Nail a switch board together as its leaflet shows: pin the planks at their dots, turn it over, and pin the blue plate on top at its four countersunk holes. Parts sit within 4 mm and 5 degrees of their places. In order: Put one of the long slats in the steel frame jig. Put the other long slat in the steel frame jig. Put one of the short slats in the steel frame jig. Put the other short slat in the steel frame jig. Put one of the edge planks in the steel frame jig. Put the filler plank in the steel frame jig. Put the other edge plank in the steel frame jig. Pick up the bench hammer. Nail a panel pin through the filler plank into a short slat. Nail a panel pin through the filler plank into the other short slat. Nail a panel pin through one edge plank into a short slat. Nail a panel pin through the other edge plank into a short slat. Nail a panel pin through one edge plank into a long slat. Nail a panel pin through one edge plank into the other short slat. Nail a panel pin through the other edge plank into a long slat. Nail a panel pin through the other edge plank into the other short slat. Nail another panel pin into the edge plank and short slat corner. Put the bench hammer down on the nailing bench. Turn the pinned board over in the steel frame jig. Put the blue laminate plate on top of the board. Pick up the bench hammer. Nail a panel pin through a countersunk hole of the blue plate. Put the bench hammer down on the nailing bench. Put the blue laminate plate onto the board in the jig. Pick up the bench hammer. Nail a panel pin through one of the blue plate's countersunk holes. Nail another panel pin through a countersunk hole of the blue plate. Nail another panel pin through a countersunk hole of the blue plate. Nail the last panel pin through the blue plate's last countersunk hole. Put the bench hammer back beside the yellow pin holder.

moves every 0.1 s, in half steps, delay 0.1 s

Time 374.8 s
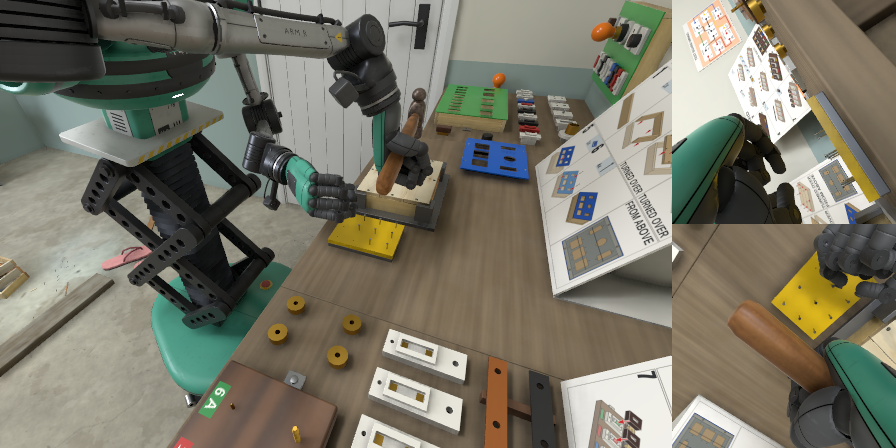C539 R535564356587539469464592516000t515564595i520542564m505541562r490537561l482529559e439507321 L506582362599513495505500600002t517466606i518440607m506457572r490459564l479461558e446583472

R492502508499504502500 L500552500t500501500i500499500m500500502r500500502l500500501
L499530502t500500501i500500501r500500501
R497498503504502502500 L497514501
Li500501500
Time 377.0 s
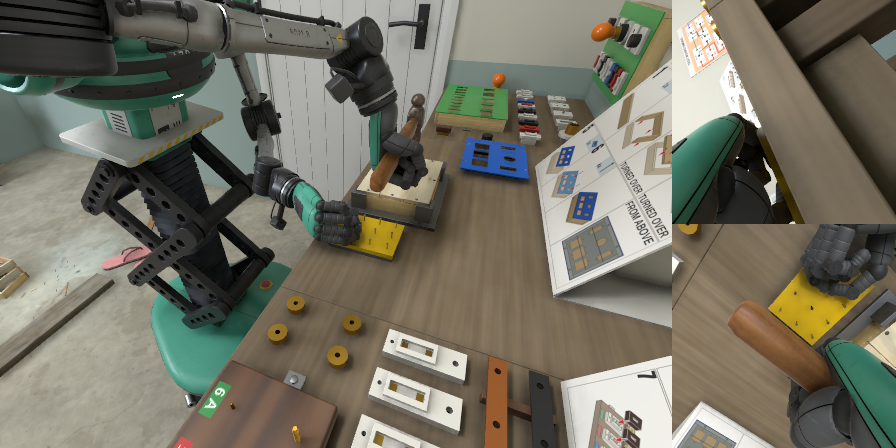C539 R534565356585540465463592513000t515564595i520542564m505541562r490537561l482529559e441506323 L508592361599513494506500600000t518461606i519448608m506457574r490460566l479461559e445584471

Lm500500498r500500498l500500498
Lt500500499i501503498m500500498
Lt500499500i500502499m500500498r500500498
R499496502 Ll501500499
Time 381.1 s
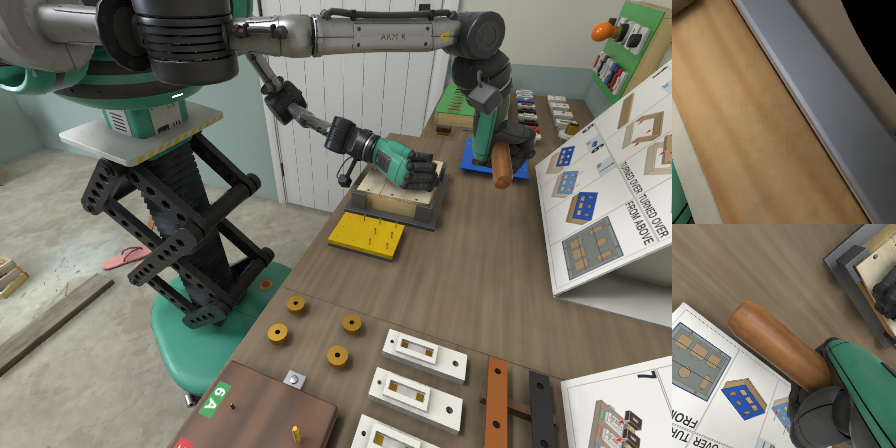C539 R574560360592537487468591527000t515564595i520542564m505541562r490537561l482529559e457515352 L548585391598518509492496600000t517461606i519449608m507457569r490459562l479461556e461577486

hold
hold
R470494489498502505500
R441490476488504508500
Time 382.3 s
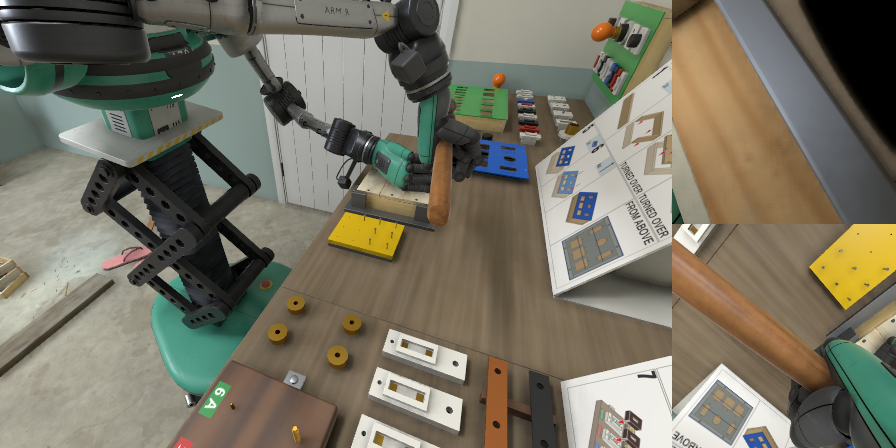C539 R550558350588539473462592509000t515564595i521543564m505542562r491538560l483530558e445506328 L548585391598518509492496600000t517461606i519449608m507457569r490459562l479461556e461577486

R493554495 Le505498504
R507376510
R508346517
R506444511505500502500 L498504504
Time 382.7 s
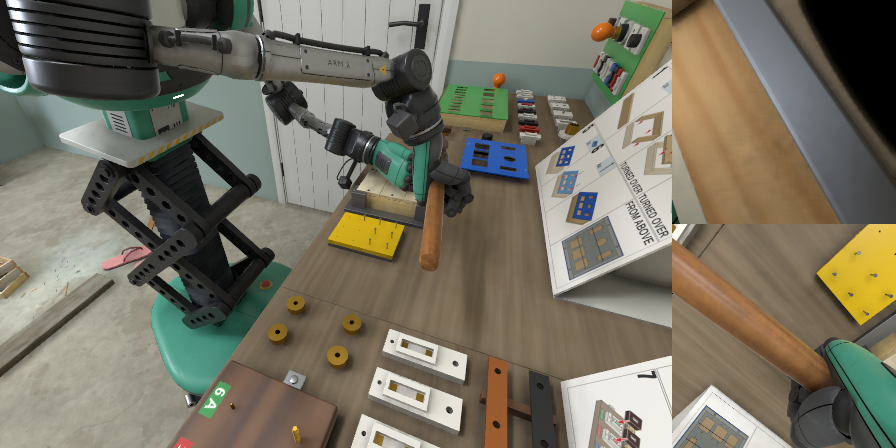C539 R551567349588539473462592509000t515564595i521542563m506541562r490538559l483529558e446509328 L548586391598518508492496600000t517461606i519449608m507457569r490459562l479461556e462577486

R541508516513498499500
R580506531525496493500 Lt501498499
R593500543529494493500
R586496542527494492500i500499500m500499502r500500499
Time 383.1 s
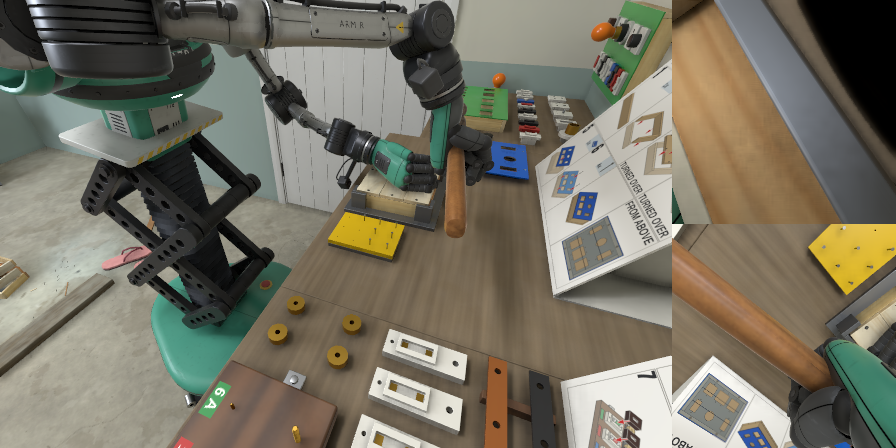C539 R558561353589540478463592516000t515564595i521542563m506541562r490538559l483529558e449510334 L548586391598518509492496600000t517461606i519449608m507457569r490459562l479461556e461577486

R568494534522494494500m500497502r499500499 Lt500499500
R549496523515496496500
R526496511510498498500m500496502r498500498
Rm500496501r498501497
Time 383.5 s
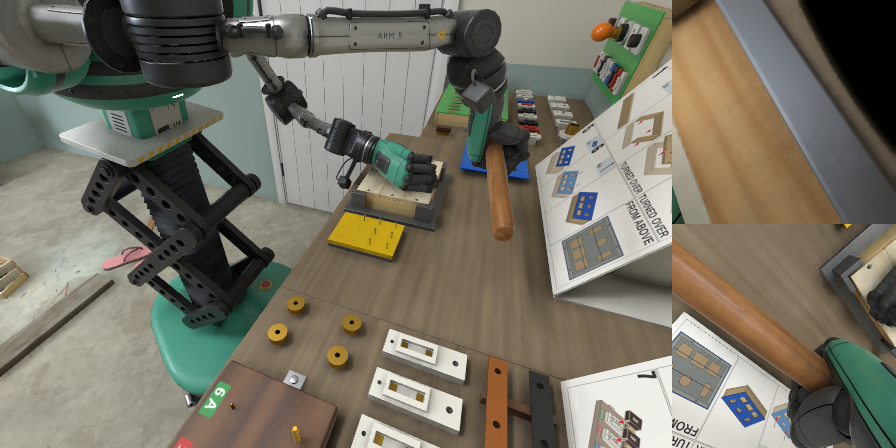C539 R573561360591539486466590528000t515564595i521542564m505542562r490537560l483529558e457515350 L548586391598518508492496600000t517461606i519449608m507457569r490459562l479461556e461577486

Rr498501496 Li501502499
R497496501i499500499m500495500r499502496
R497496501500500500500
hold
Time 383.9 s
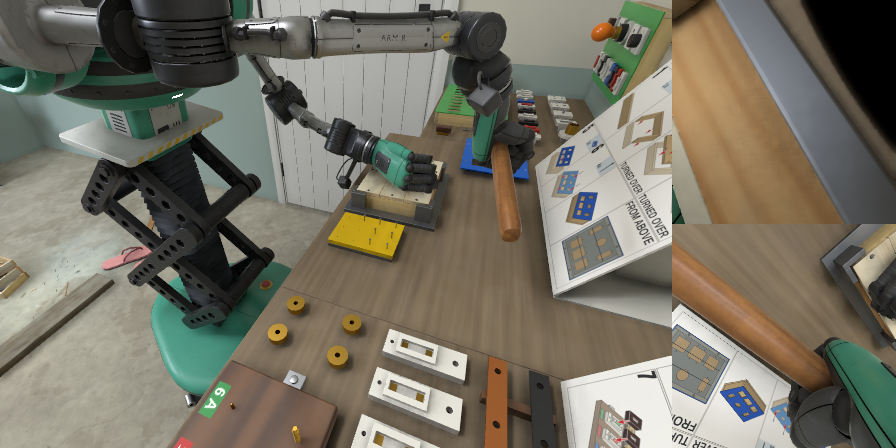C539 R574561360592538487467590529000t515564595i520542564m505541562r489537559l482529558e457515352 L548585391598518508492496600000t517461606i520449608m507457569r490459562l479461556e461577486

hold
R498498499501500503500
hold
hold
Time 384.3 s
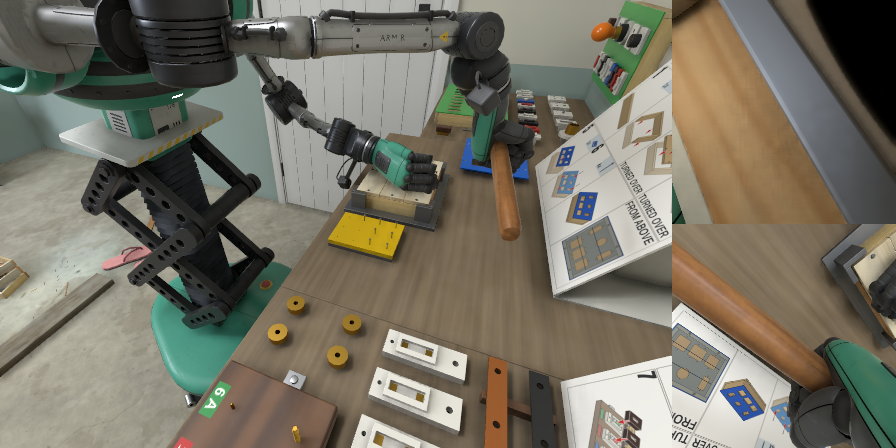C539 R574561360592537487468590529000t515564595i520542563m505541562r489538559l482529558e457515352 L548585391598518508492496600000t517461606i520449608m507457569r490459562l479461556e461577486

R472492490493502506500
R442488479483504508500e473470423
R418484464478504510500e461460404
R411486463475506511500e458458421
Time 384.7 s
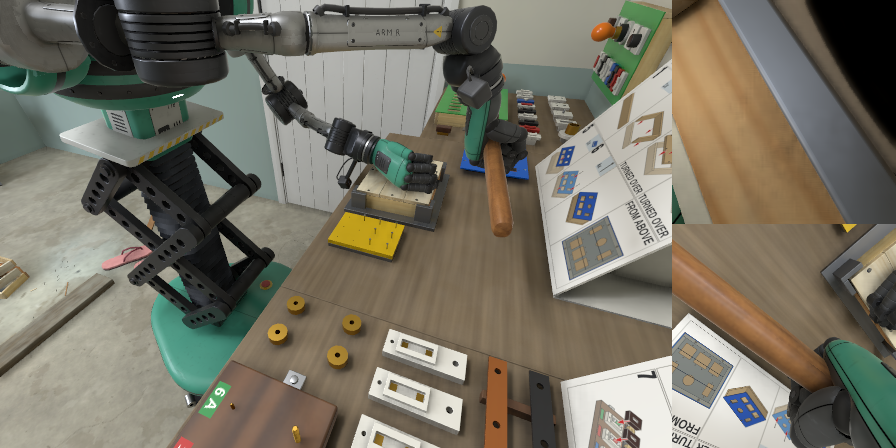C539 R569560359591538483466591523000t515564595i520542563m505541562r489538559l482529558e455513344 L548585391598518508492497600000t517461606i520449608m507457569r490459562l479461556e461577486

R419486467478506510500
R436488476483504508500
R463492484490504507500
R486514492
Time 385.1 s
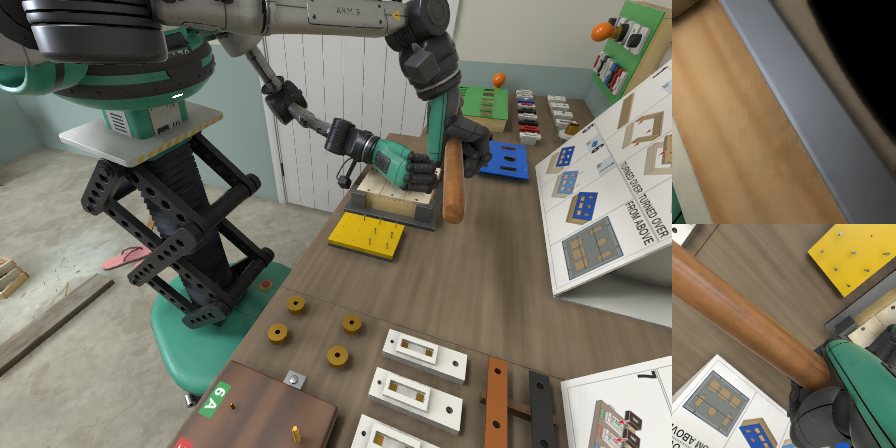C539 R553557352589539475462592510000t515564595i520542563m505541562r489538559l482529558e447506331 L548585391598518508492496600000t517461606i520449608m507457569r490459562l479461556e461577486

R492604483 Lt501498499i500502499
R487672475503500503500e498574495
R493554490e497520497
R508374517e499442502
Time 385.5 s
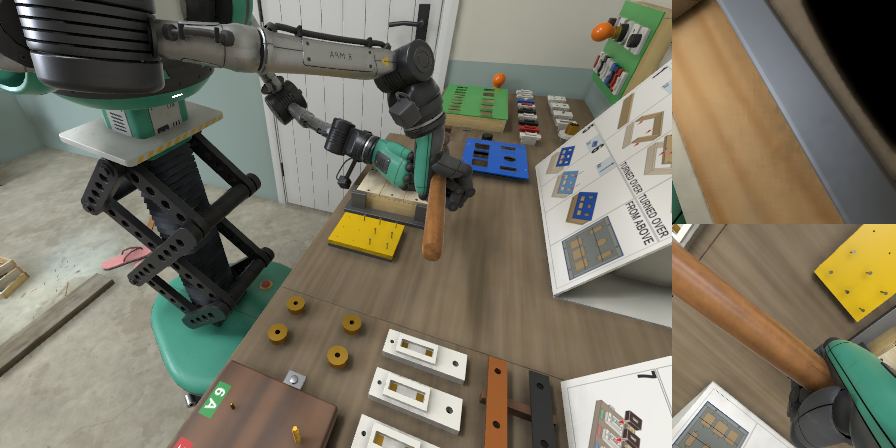C539 R550576348587540472460591508000t515564595i520542563m505541562r489538559l482529558e447514330 L547585391598518508492496600000t517460606i519449608m507457569r490459562l479461556e461577486

R510344526
R506444516505500502500
R538508517513498499500
R578506526524496495500
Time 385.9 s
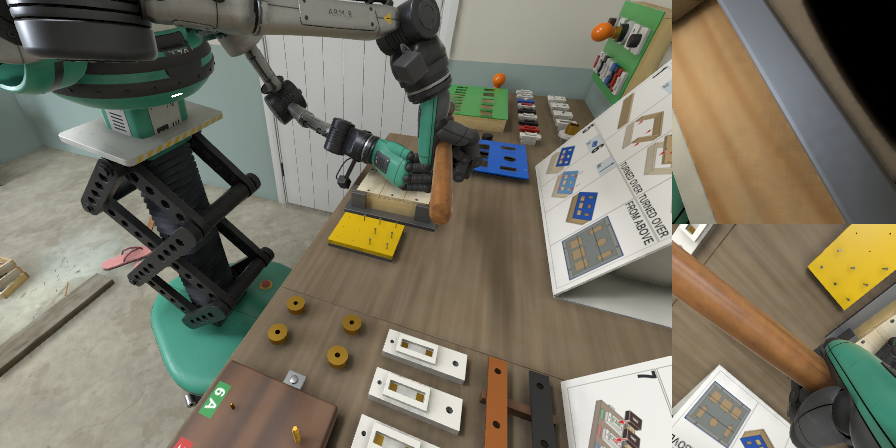C539 R551559352588540473461592509000t515564595i520542563m505541562r489538559l482529558e447506330 L547585391598518508492496600000t518460606i519449608m507457569r490459562l479461556e461577486

R592502538529494493500
R584498539527494492500
R565496531522494494500
R546496520517496496500
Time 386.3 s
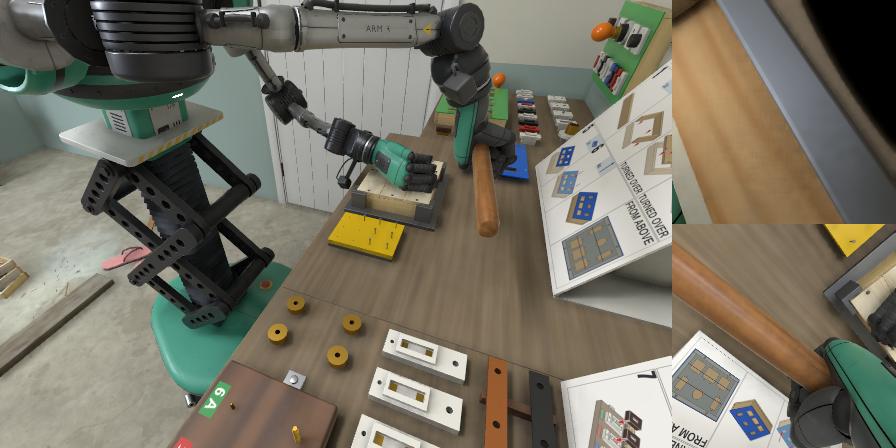C539 R568561358590539482465591522000t515564595i520542563m505541562r489538559l482529558e454513344 L547585391598518508492496600000t518461606i519449608m507457569r490459562l479461556e461577486

R524498510510498498500
hold
hold
hold
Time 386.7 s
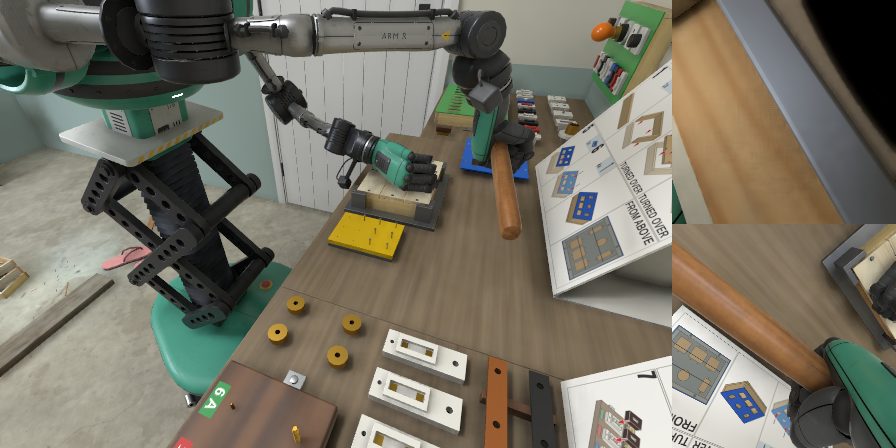C539 R574561360591538486466590528000t515564595i520542563m505541562r489538559l482529558e457515353 L547585391598518508492496600000t518461606i519449608m507457569r490459562l479461556e461577486

R473490488494502504500
R441484474484504506500
R415480461479504508500e457458394
R407480457476504509500
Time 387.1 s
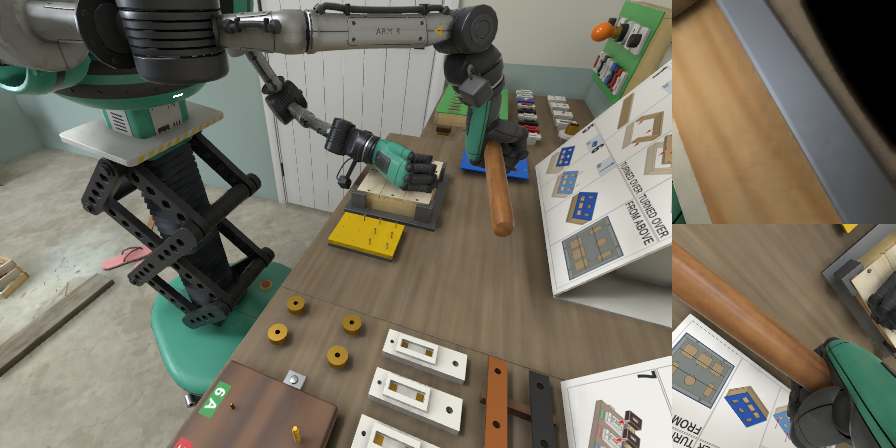C539 R569560358591538483466591523000t515564595i520542563m505541562r489538559l482529558e455513344 L548585391598518508492496600000t518461606i519449608m507457569r490459562l479461556e461577486

R416480461479506508500
R437484470483506508500
R464490482
R486514492498502505500
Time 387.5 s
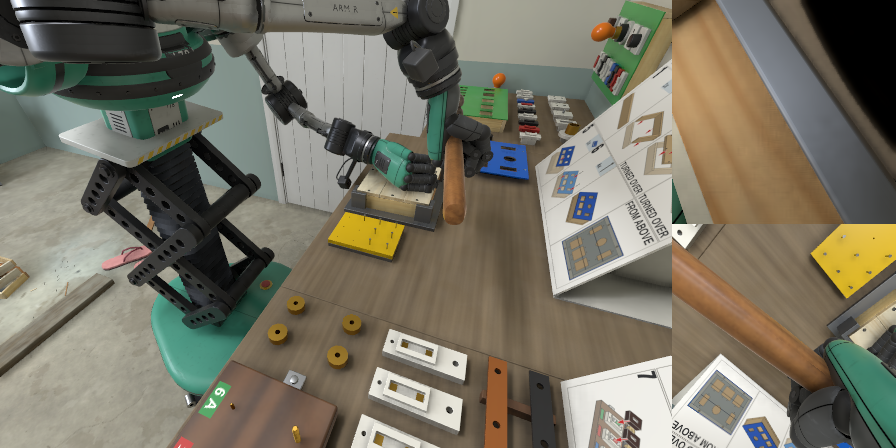C539 R553556351589538474463592510000t515564595i520542563m505541562r489538559l482529558e446505329 L547585391598518508492496600000t518461606i519449608m507457569r490459562l479461556e461577486

R494612493e507546505
R491684492e508580508
R495560498e500524500
R506370507e495442496
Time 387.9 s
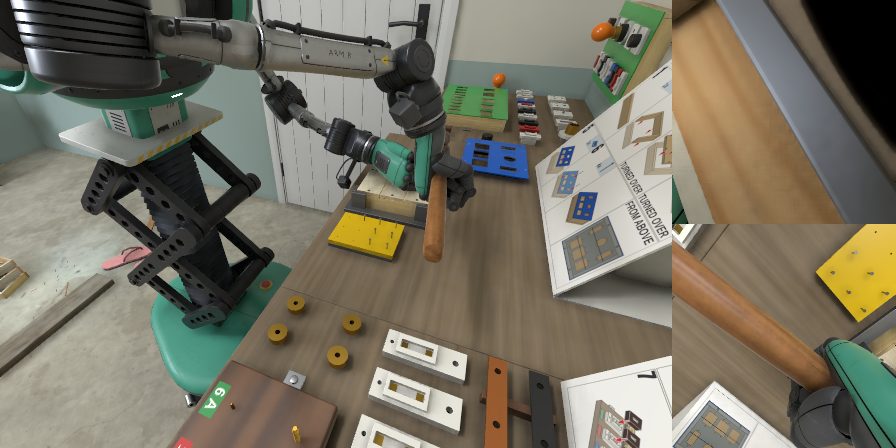C539 R550575348588540472461592508000t515564595i520542563m505541562r489538559l482529558e447513330 L547585391598518508492496600000t518461606i519449608m507457569r490459562l479461556e461577486

R507336510
R502448510505498502500
R538516519513498499500
R580510533524496495500
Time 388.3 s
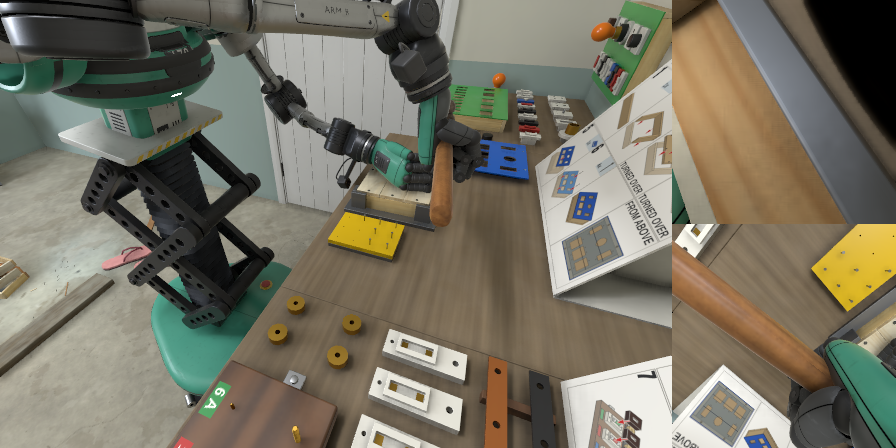C539 R551559350588539473462592509000t515564595i520542563m505541562r489538559l482529558e446506329 L547585391598517508492496600000t518461606i519449608m507457569r490459562l479461556e461577486

R594500545529494493500
R586496544527494492500
R568494534522494494500
R549496523517496496500
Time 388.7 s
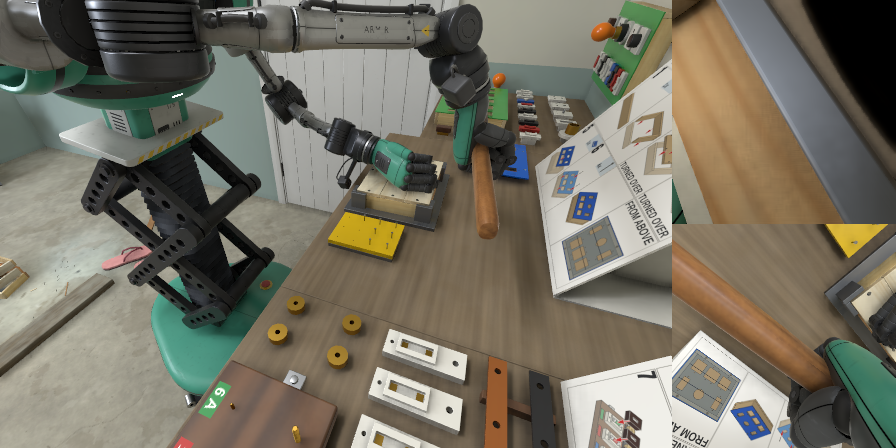C539 R567561357590539482465591522000t515564595i520542563m505541562r489538559l482529558e454513343 L547585391598518508492496600000t518461606i519449608m507457569r490459562l479461556e461577486

R525498513510498498500
hold
hold
hold
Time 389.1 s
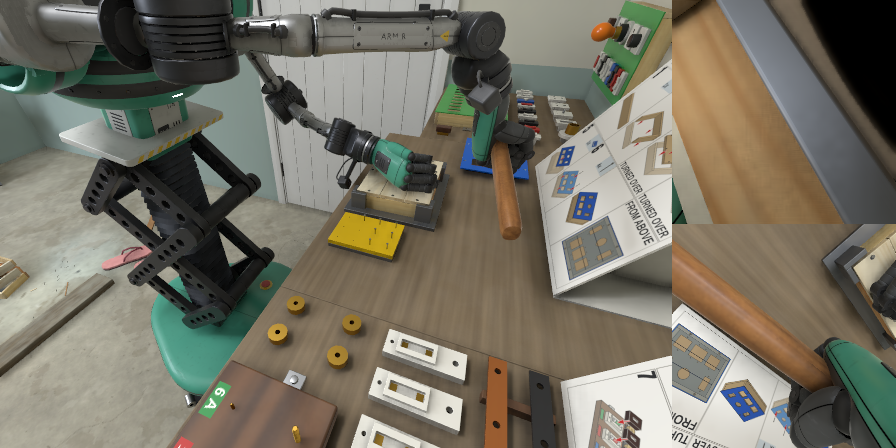C539 R574561361592538486467590528000t515564595i520542563m505541562r489538559l482529558e457515353 L547585391598518508492496600000t518461606i519449608m507457569r490459562l479461556e461577486

hold
R472494490494502504500
R443490480486504507500
R419490467478504510500e460460406
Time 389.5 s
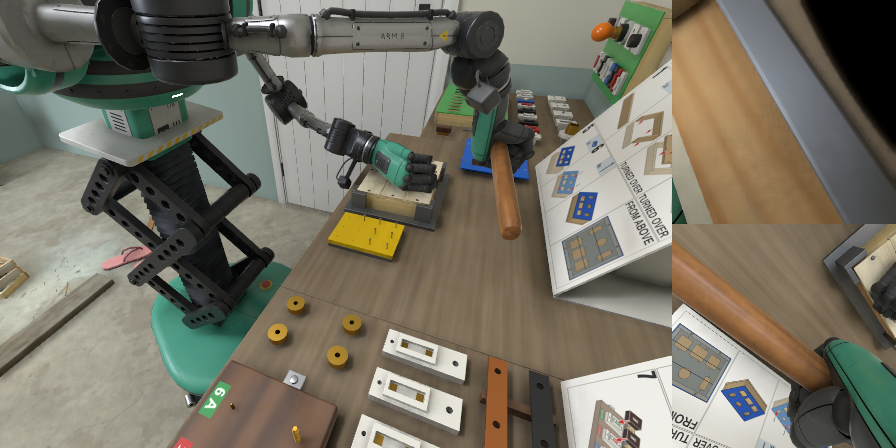C539 R573560360592537485467591526000t515564595i520542563m505541562r489538559l482529558e456514350 L548585391598518508492496600000t518461606i519449608m507457569r490459562l479461556e461577486

R413490464476506509500e462456422
R420490467478506510500e464464438
R437492475483506510500
R463494484
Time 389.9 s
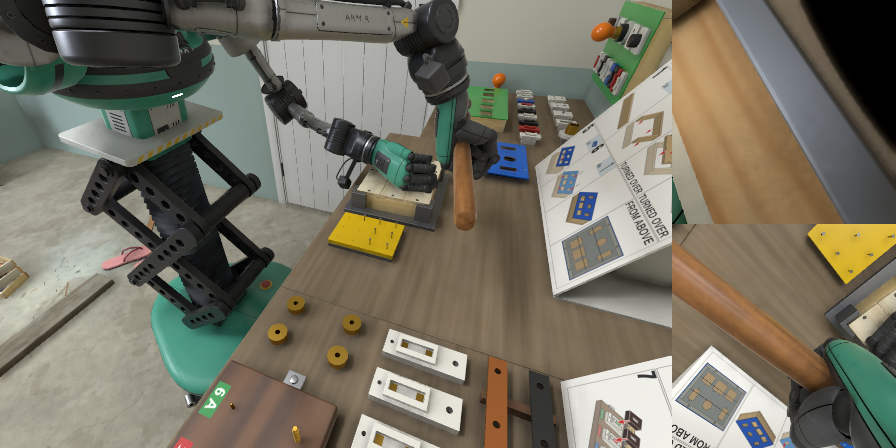C539 R556559353589538476464592512000t515564595i520542563m505541562r489538559l482529558e449507333 L547585391598518508492496600000t518461606i519449608m507457569r490459562l479461556e461577486

R484512491
R488598482
R483660475501500503500e497570492
R493552490e499518497
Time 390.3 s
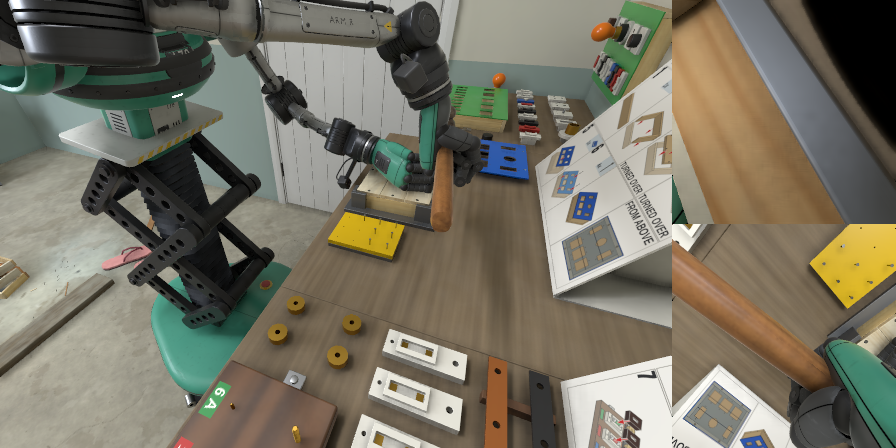C539 R551564350588539473462592509000t515564595i520542563m505541562r489538559l482529558e447509330 L547585391598518508492496600000t518461606i519449608m507457569r490459562l479461556e461577486

R512382518e502446505
R515350526
R507442518505500502500
R538502517515498500500
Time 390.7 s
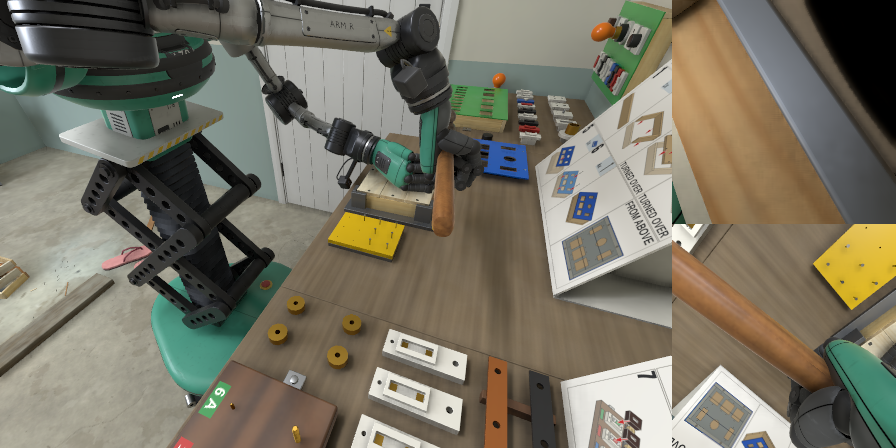C539 R552559351588538473462592508000t515564595i520542563m505541562r489538559l482529558e446506330 L547585391598518508492496600000t518461606i519449608m507457569r490459562l479461556e462577486

R578504526524496495500
R591500536529494493500
R582498538527494492500
R562496529522494494500
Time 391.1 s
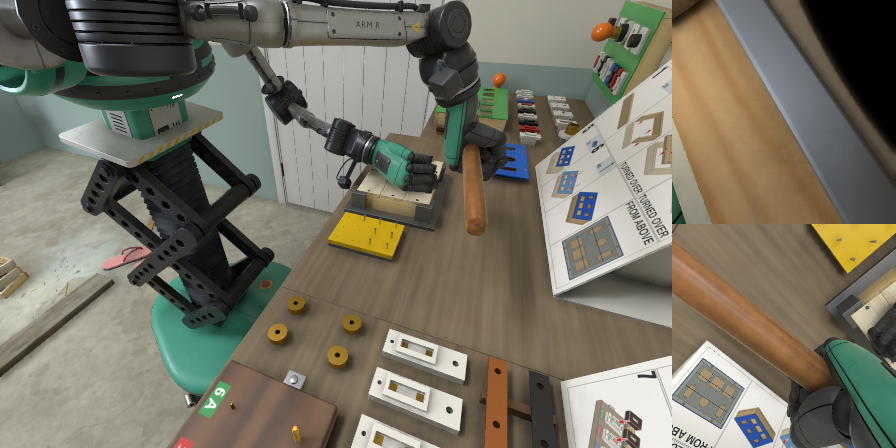C539 R564560356590539480464591519000t515564595i520542563m505541562r489538559l482529558e452511339 L548585391598518508492496600000t518461606i519449608m507457569r490459562l479461556e461577486

R544498519517496496500
R524498510510498498500
hold
hold
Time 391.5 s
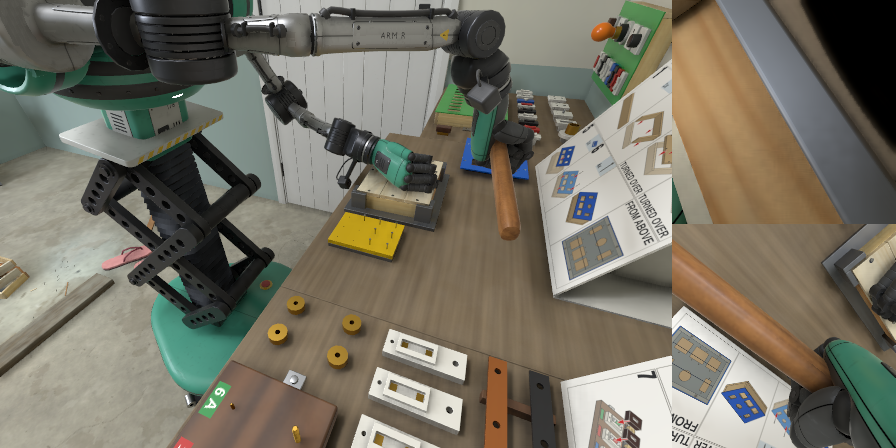C539 R574561360591538486467590528000t515564595i520542563m505541562r489538559l482529558e457515352 L548585391598518508492496600000t518461606i519449608m507457569r490459562l479461556e461577486

hold
R470490489494502504500
R440484478486504507500
R413478464478504510500e456456400
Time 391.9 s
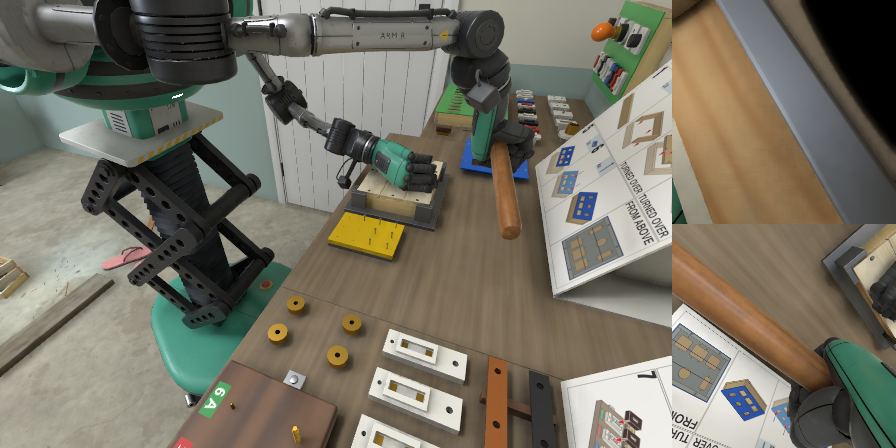C539 R572560360592538486467591526000t515564595i520542563m505541562r489538559l482529558e456514349 L548585391598518508492496600000t518461606i519449608m507457569r490459562l479461556e461577486

R407476464475506511500e456450420
R416478468478506510500e461454439
R433482477483506508500
R461488485490504507500
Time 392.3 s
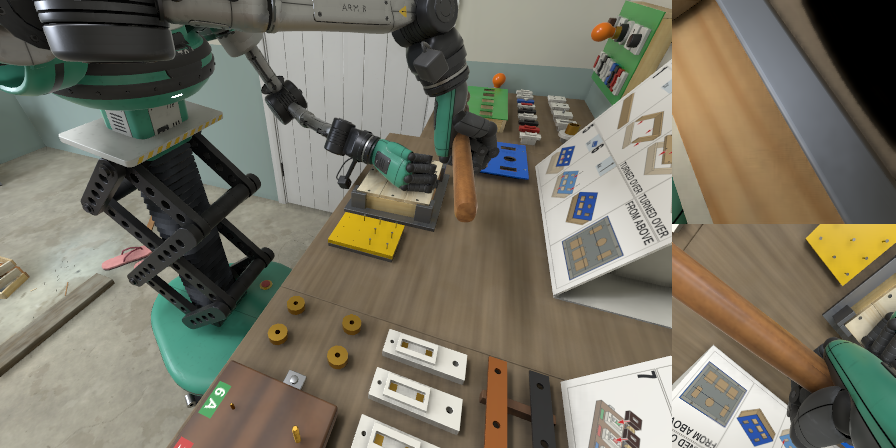C539 R555556353589538476464592512000t515564595i520542563m505541562r489538559l482529558e448505332 L547585391598518508492496600000t518461606i519449608m507457569r490459562l479461556e461577486

R484514491
R497618481
R496694474i501500500m500499502r501500499e507590503
R495564491i502500500e501526498
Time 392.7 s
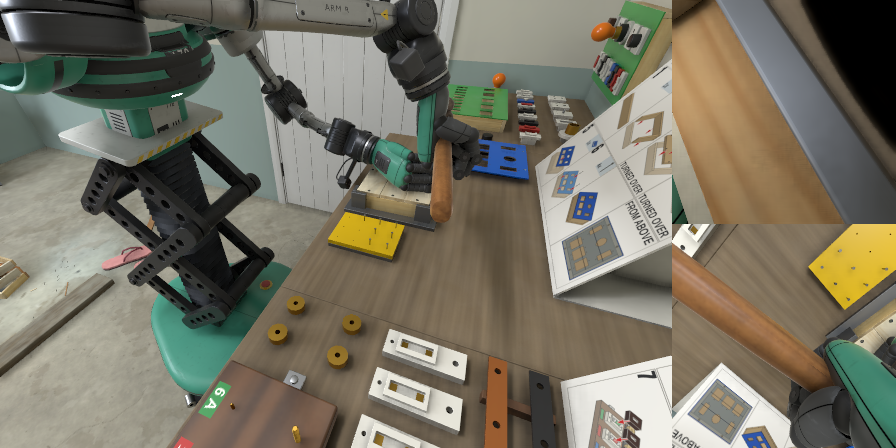C539 R551562350588539473462592508000t515564595i520542563m505541562r489538559l482529558e446507329 L547585391598518508492496600000t518461606i519449608m507457569r490459562l479461556e461576486

R503362519m501497503r502500499e493438495
R505332524i502499500r501501498e495426498
R503452514505498502500m501496502r500501497e502482505
R540522513513498499500i500498500r499501496
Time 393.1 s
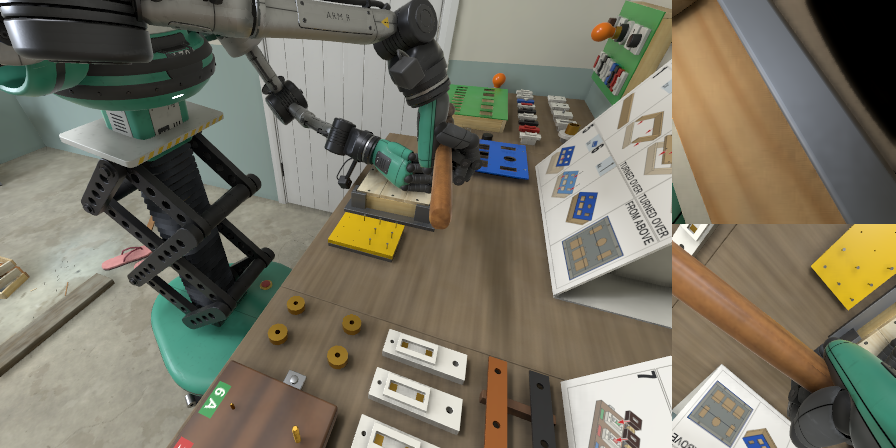C539 R550557351588538473463592508000t515564595i521542564m506541562r491537560l483529558e446504329 L547585391598518508492496600000t518461606i519449608m507457569r490459562l479461556e462577486

R581512524524496495500i499498499m501496501r498501495
R595502537528494495500
R588496538527494494500i499501500m500499502r499500499
R567496531522494494500i499501499m500498502r500501499
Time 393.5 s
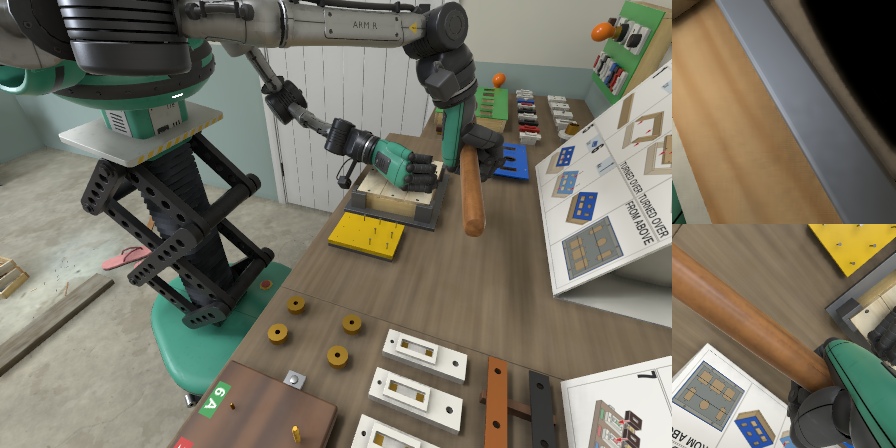C539 R563561355590539480464592518000t515564595i521541564m506541562r490537559l483529558e452510338 L548585391598518508492496600000t518461606i519449608m507457569r490459562l479461556e461577486

R548496521518496495500i500502499m499497503
R524498510i500501499m499496502r499502498
hold
R499496502i501499499m500496501r499502497
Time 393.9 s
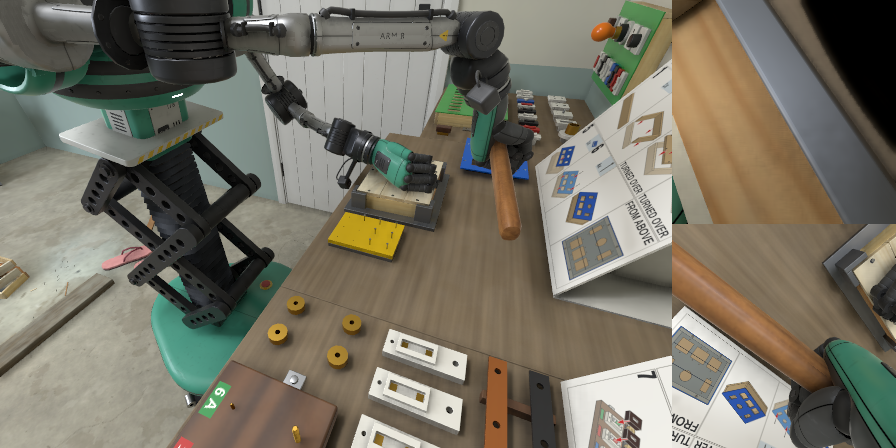C539 R574561360592538486467590528000t515564595i520543563m505541562r490538560l483529558e457515352 L547585391598518508492496600000t518461606i519449608m507457569r490459562l479461556e461577486

Ri501498499r499502496
hold
Ri499500500m500499502r500500499
R495496498m501498502
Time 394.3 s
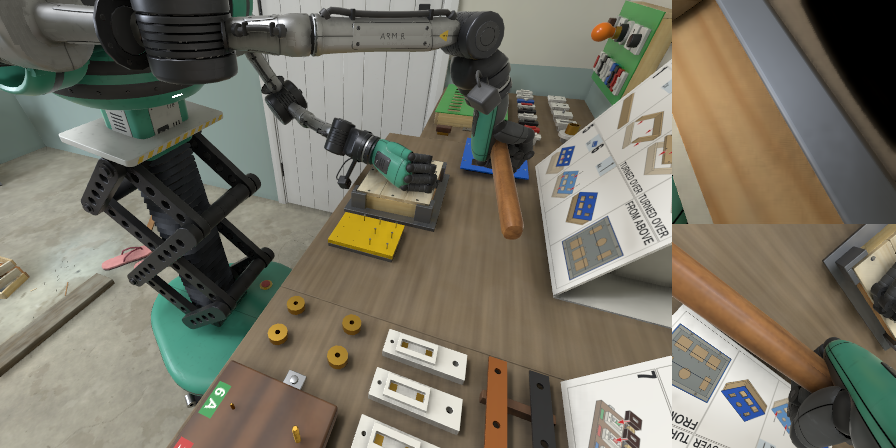C539 R574561360592537486467590527000t515564595i521542564m505541562r490538559l483529558e457515352 L547585391598518508492496600000t518461606i519449608m507457569r490459562l479461556e461577486

R474492491496502505500m501497503r500500498
R445490480486504507500m501496502r500500497
R421486472479504508500i501499499r500500496e463462410
R410486467478506510500m501496501r499501495e461454420
